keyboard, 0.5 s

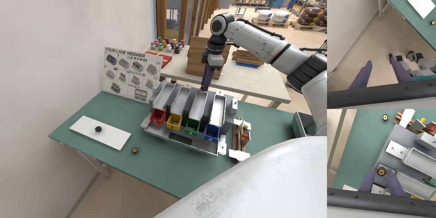R 204 370 513, 0 100 1, -8 1 -100, 37. L -412 268 -11, 0 100 0, 89 0 46, 61. Base. Head -27 46. Camera 1359, 0 72 69, 100 0 0

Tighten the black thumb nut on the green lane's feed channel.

R> q56
